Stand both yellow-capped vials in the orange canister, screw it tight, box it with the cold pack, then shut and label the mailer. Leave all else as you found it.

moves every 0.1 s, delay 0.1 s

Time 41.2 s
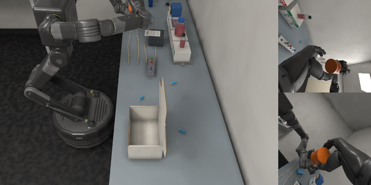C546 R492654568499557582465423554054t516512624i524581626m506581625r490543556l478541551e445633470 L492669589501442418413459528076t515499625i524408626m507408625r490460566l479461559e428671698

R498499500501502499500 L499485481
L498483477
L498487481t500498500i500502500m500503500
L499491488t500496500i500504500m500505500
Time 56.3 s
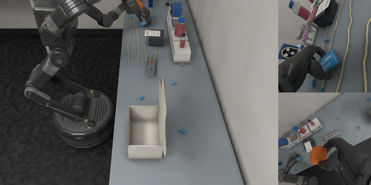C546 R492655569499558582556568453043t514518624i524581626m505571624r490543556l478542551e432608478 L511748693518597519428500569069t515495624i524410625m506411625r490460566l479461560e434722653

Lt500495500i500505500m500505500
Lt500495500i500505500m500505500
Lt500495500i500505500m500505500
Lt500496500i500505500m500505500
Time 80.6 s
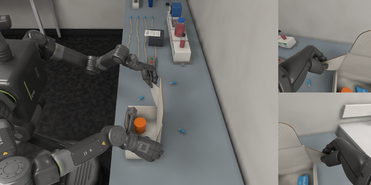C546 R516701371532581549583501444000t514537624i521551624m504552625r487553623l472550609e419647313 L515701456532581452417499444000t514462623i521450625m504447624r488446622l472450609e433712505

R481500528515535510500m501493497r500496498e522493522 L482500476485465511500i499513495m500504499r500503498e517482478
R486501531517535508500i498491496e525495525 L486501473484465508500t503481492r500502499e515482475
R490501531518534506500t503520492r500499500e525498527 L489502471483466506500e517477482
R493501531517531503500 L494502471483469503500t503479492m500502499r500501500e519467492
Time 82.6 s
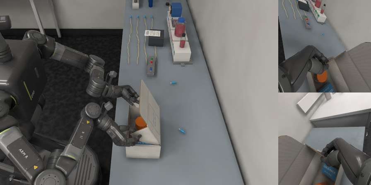C546 R498711389581547536527525407003t515536624i521554625m504555627r488553622l472549609e427689325 L498712440579547460469473409002t515464624i522448626m504447625r488449621l473451609e436709504

Rt500499500i500500499m500501500r499500500e487511494
R498500502t500498500i500501500r499501500l500501500 L500504499501504500500
R498496502t500498500i500501500m500502500r500502499l500502500
R494490502t500498500i500502500m500502500r500503500l500503500
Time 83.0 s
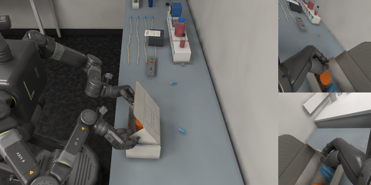C546 R496713389581544539534520408007t514534625i521556625m504556627r487553622l472550609e421694322 L497714442578544455460480411002t515465624i521449626m504447625r488450621l473451609e430714511

R491483502t500496500i500503500m500504499r500504500l500505500
R487476502t501492500i500510500m500511499r500512500l500514500
R485471502t501488500i500516499m500519500r500516500l500518500
R480465506493494502500t500484500i499521498m500517499r500519500l500522500
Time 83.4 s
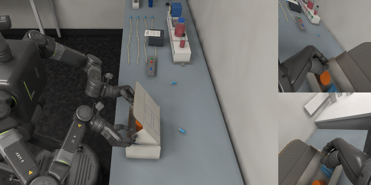C546 R491704389580544540534521408027t515526625i521567625m504569627r487566622l472564609e422692322 L497714442578544455459480411001t515465624i521449626m504447625r488450621l473451609e430714511

R475461513485485504500t500483500i500520499m500515498r501512500l499518501e509473496
R473455520477478507500t500482499i500515500m500514498r501517500l500517500e515463498
R475452526473474508500t500485500i500511501m500513500r500515500l502513499e520457504 L499501500
R482454531471471509500t500492500i500506501r500512500
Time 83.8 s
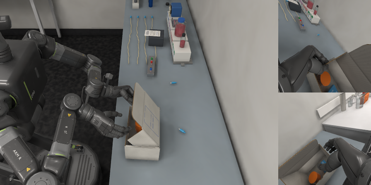C546 R481688396565562544556500417069t515505624i521589625m504588625r488587622l472588610e427679321 L497714442577544454459480411001t514465624i521450625m504447625r488449621l473451609e430714511

R489455534470470509500l501505498
R500461535471471509500r500502500l499504499
R510464537471470509500l499503499 Lt502490497i499505498
R522471537472471509500
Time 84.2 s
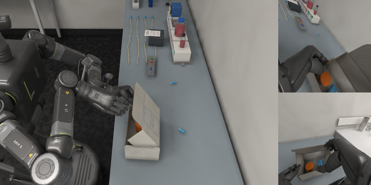C546 R479673410538585535586481452075t515502625i521592625m504592626r488592622l472594608e437662330 L497715442577544454459480411001t514465624i521450625m504447625r488449621l473451609e430714511

R532476537473471508500
R543482536474472507500e518470539
R552487534475474507500e517475542
R552492528479478505500
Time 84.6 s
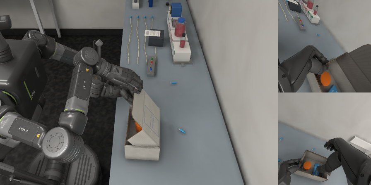C546 R492666422520597515598481490075t515502625i521592625m504592626r488592622l472594608e443652341 L497715442577544454459480411001t515465624i521450625m504447625r488449621l473451609e430714511

R546497521484483504500
R529500511491490501500
R513500504
hold
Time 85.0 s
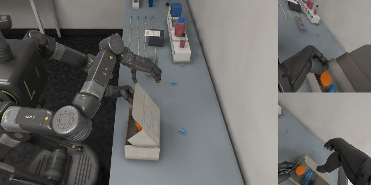C546 R507665429513599499598487514075t515502625i521592625m504592626r488592622l472594608e447646356 L497715442577544454459480411001t515465624i521450625m504448625r488449621l473451609e430714511

hold
hold
R500500499
R500500499
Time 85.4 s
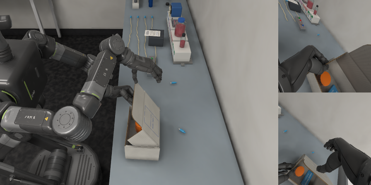C546 R507665429514599499598486514075t515502625i521592625m504592626r488592622l472594608e448647356 L497715442577544454459480411001t515465624i521450625m504448625r488449621l473451609e430714511

R500500499
R500500499
hold
hold
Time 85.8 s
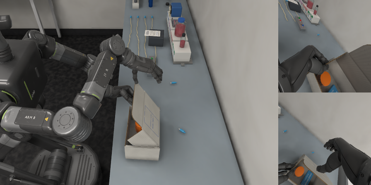C546 R508665428514599499598486514075t515502625i521592625m504592626r488592622l472594608e448647356 L497715442577544454459480411001t515465624i521450625m504448625r488449621l473451609e430714511

Lt503489497i500503499
hold
R497507498500501500500
R494518495500503500500
R494521494
R496516496500502500500
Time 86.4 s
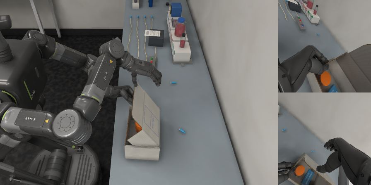C546 R506670427514599499598486511075t515502625i521592625m504592626r488592622l472594608e447649355 L497715442577544454459480411001t515465624i521450626m504448625r488449621l473451609e430714511

R495510499500501501500
R491510501500500502500
R488513501500500503500
R487515501500500503500t500503500
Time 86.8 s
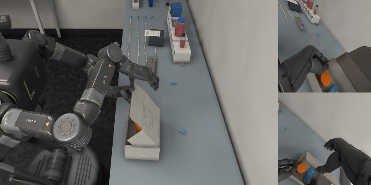C546 R503675427512599499599488510077t515500624i521592625m504592626r488592622l472594608e447652353 L497715442577545454459480411001t515465624i521450626m504447625r488449621l473451609e430714511

R487518501500500503500t501503500
R487521501500500504500
R488525501501500505500t501503501
R491527500501500506500t501504501
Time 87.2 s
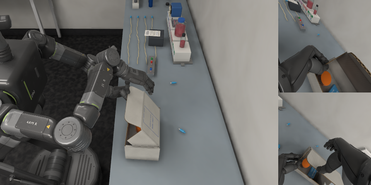C546 R499681427507600499599493510077t514500624i521592625m504592626r488592622l472594608e447655352 L497715442577545454459480411001t515465624i521449626m504447625r488449621l473451609e430714511

R494530500501500507500
R498530499500500507500
R503531498501500508500t501504500
R508529496501500510500
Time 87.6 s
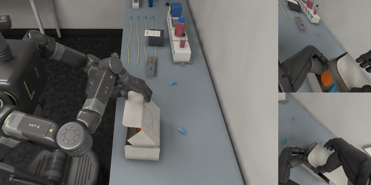C546 R497693427497600500599503510076t515501625i521592625m504592626r488592622l472594608e448661352 L497715442577545454459480411001t515465624i521449626m504447625r488449621l473451609e430714511

R514527493501500513500
R519525491501500514500t498506501r500498500l500498501 Lt502491497
R521521490501500514500t498509501i500494501m500497500r500496500l500496501 L499498500t501496499i500502500
R521516489501499514500t498510501r500496500 L497497500t500501500i500499500m500499500r500499500e496506498
